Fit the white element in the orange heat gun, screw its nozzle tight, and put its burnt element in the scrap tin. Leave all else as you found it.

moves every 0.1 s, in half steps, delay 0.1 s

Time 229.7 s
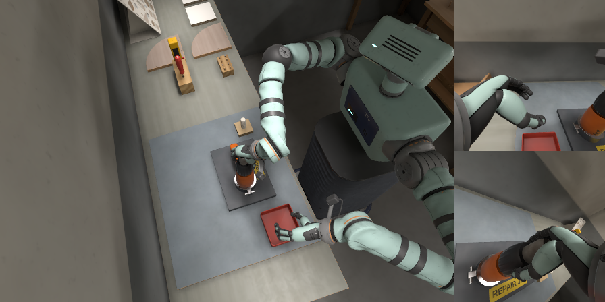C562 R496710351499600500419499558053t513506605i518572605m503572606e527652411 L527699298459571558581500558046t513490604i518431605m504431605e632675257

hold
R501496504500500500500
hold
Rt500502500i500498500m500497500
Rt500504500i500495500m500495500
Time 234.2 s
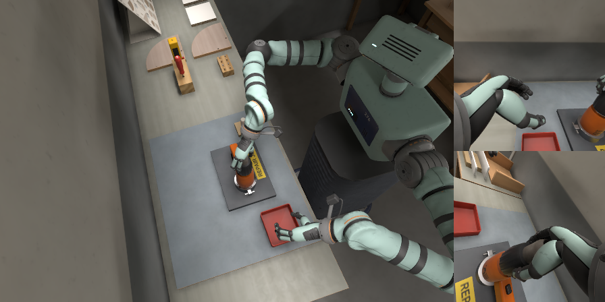C562 R497709352501600500422501438053t513507605i518572606m503572606e514671441 L526699298459571558581500558046t513490604i518431605m504431605e632676257

R501496502501608502500
R501496502501608502500
R503496503501608502500
R503496503502608499500
R503496501502600499500
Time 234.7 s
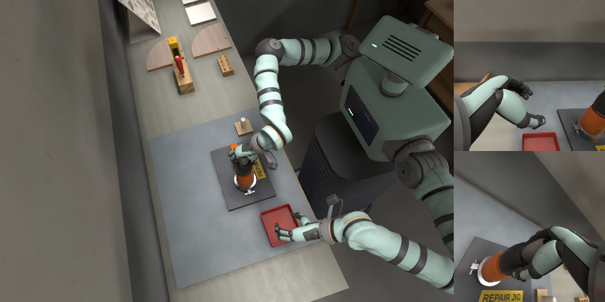C562 R496709352500600500406500535052t513507605i518572606m503572606e524653418 L526699298459571558581500558046t513490604i518431605m504431605e632675257

R503494501501562502500
R503494503501522502500
hold
hold
hold
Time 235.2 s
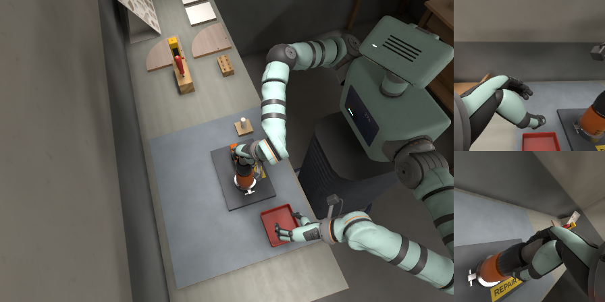C562 R496709352499600501420499560052t513507605i518572606m503572606e529650410 L526699298459571557581500558046t513490604i518431605m504431605e632675257

hold
R503498501500498500500t500504500i500496500m500495500
hold
R501498504499496498500i500496500m500495500
Rt500499500i499500500m500499500
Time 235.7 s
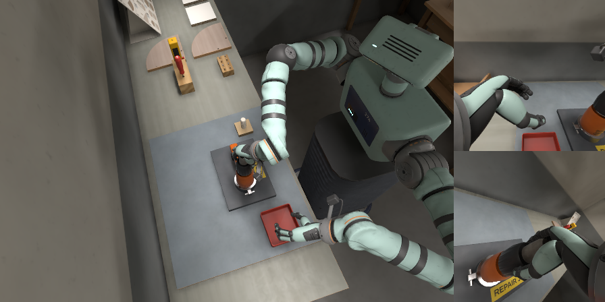C562 R496709352500600501419500558048t513509605i518570606m503568606e528651411 L526699298459571558581500558046t513490604i518431605m504431605e632675257

R503496503498496501500t500508499i500495499m501497499
R503496501498490501500t501517498i500490499m501495499
R503498501500454500500t501522496i500486498m500492498
R501496502500412500500e448538577
R501496504500396500500t502522496i499484498m500489498
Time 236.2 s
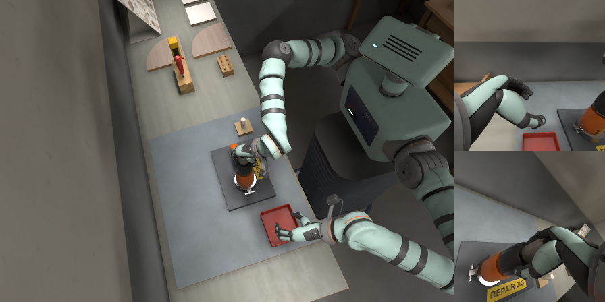C562 R497709352500600500403500525044t512512604i518569605m503568605e522654420 L527699298459571558581500558046t513490604i518431605m504431605e632675258

R501496504497394499500
R503496501499394498500m501490498
R503496501500394500500
R504496501498392501500
R504494501498392501500
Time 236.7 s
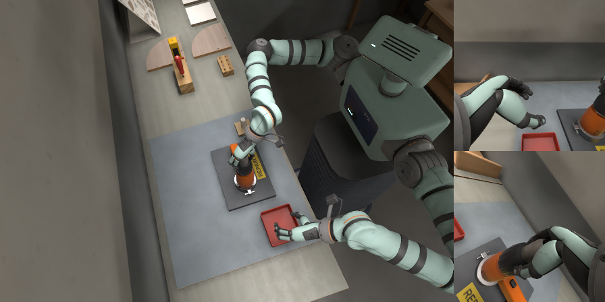C562 R496709352500600500428500430044t513511605i517568605m503567606e513673443 L526699298459571558581500558046t513490604i518431605m504431605e632675258

R503494501500392500500
R503494501500394500500
R504494501498394501500
R504494501498392501500
R504494501500392500500t500523495
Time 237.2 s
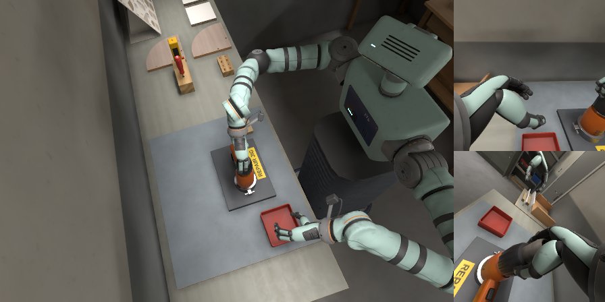C562 R496709352501600500522500403044t513511605i517568605m503567606e513685439 L526699298459571557581500558046t513490604i518431605m504431605e632675258

R504492501501392502500
R505492502499392503500
R505492502499400503500
R505492502501438502500
R505492502501478502500
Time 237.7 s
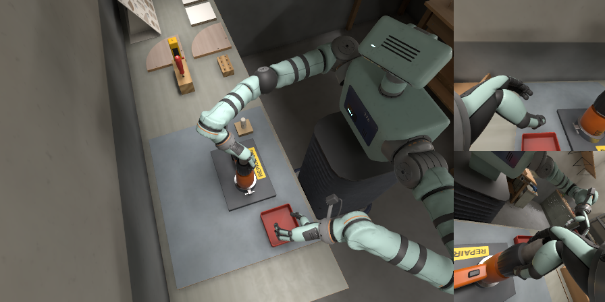C562 R496709351501600499589498455044t513510605i518567605m503566606e519679414 L526699298459571558581500558046t513490604i518431605m504431605e632675258

hold
hold
Rt499518498i500490499m500494499
R504492505503502501500t500506500i500496500m500498500
R504492505503504501500t500499500i500501500m500501500
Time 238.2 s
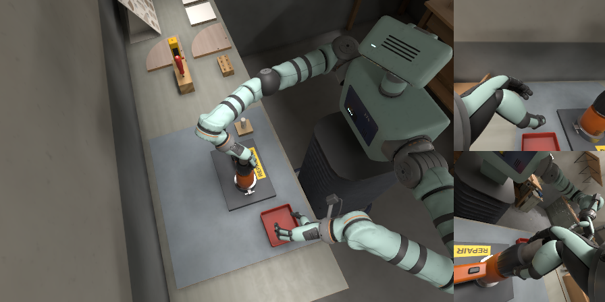C562 R496709351501600500590499456045t513509605i518568606m503566606e520679413 L526699298459571558581500558046t513490604i518431605m504431605e632675258

R503494503501512502500t500499500i500501500
R504496505500548500500t500499500i500502500m500502500e480538551
R502498506500586500500t500499500i500502500m500503500
R500498506500604500500t501498500i500503500m500504500
R502500506500608500500
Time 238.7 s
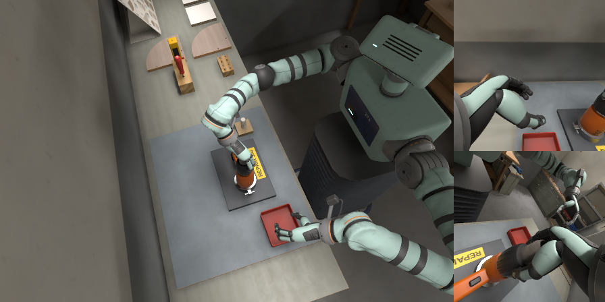C562 R496708352500600501552501414052t513506605i518571606m503570606e515687430 L526699298459571558581500558046t513490604i518431605m504431605e632675257

R503498503498608501500t500500499m500502500
R504498501498608501500t500501500
R503498501500606500500t500502500e496472533
R501498504500606500500
R501498504498606501500
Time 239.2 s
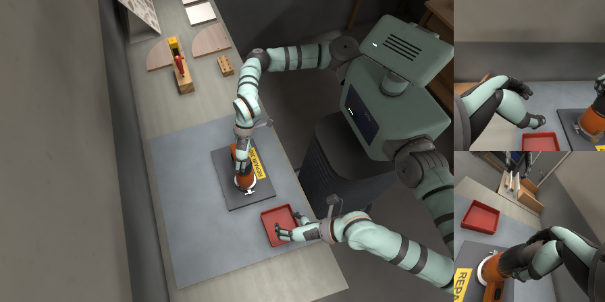C562 R497709352500600501453501412053t513506605i518572606m503572606e513681444 L526699298459571558581500558046t513490604i518431605m504431605e632675258

R503498501497608499500
R503496501499608498500
R501496502500608500500
R501496502501608502500
R503496503503608501500e544422407
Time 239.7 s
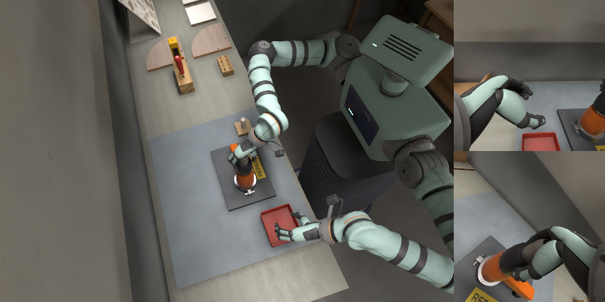C562 R496709352500600499400500495052t513507605i518572606m503572606e517662429 L526699298459571558581500558046t513490604i518431605m504431605e632675258

R503496503502608499500 Le497508499
R501494504500602500500
R503494501500562500500
R503494501500520500500
hold
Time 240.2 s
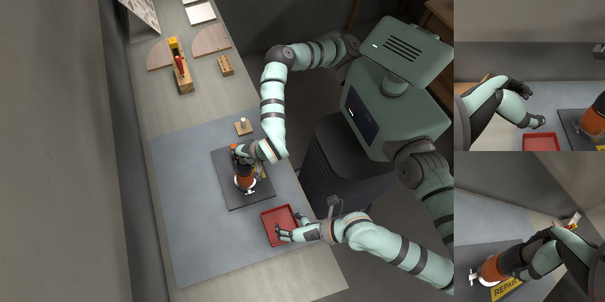C562 R497709351500600500420500560052t513507605i518572606m503572606e528652411 L527699298459571558581500558046t513490604i518431605m504431605e632676257

R502498506500500500500
hold
Rt499503500i500498500m501497500
R503496501500498500500t499505500i500496500m501494500
Rt500505500
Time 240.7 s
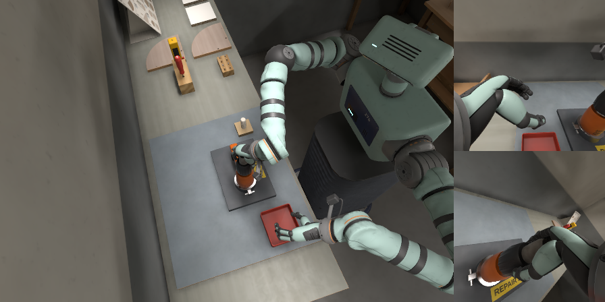C562 R497709352500600500419500559049t513509605i518571606m504569606e528652411 L527699298459571558581500558046t513490604i518431605m504431605e632676257

R501498504500498500500t500499500i500501500m500499499
R503498503500496500500t500508500i500496500m500497499
R503496501500496500500t501517498i499491499m500494498
R503496501500490500500t501523496i499486498m500492498
R501498504500452500500
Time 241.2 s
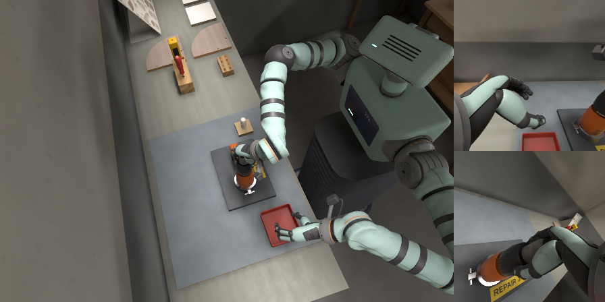C562 R497709351500600501414499550045t513512605i517569605m503569605e527652412 L527699298459571558581500558046t513490604i518431605m504431605e632676257

R501496504497412499500t501522495i500485498m500490498
R501496504497396499500e445562593
R501496504498394501500t500522496m501490498
R503494501500394500500
R503494501500394500500
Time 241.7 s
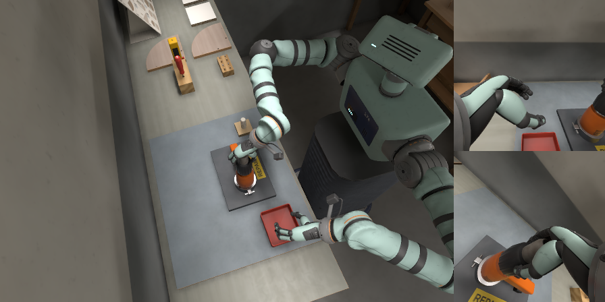C562 R497709352500600501406500465044t513511605i518569605m503568605e515667435 L526699298459571558581500558046t513490604i518431605m504431605e632676257

R503494501497394499500
R503494503498392501500
R503492503500392500500
R503492501500394500500
R503492501498394501500
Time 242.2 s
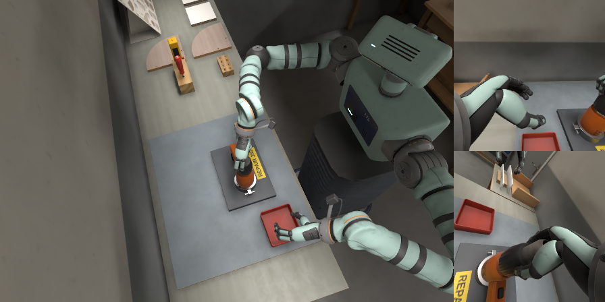C562 R496708352500600500481500402044t512510605i518568605m503568605e513684444 L526699298459571558581500558046t513490604i518431605m504431605e632676257

R503492501498392501500
R503492501500392500500
R503490501500392500500
R504494501501392502500
R505496502499400503500t502524495i499487498
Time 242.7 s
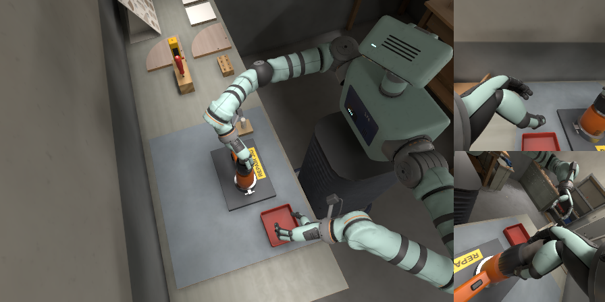C562 R496708352501600500575499433044t512510605i518568605m503567605e516683423 L526699298459571557581500558046t513490604i518431605m504431605e632676257

R503496503501438502500
R503496503501478504500
hold
hold
hold
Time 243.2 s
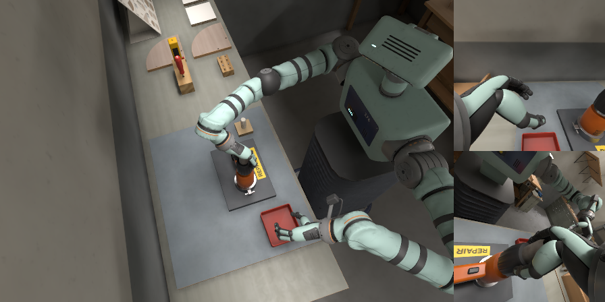C562 R496708352500600499590499456044t513511605i518568605m503567605e520679413 L526699298459571557581500558046t513490604i518431605m504431605e632676257

hold
R504496505
R503494508
hold
hold
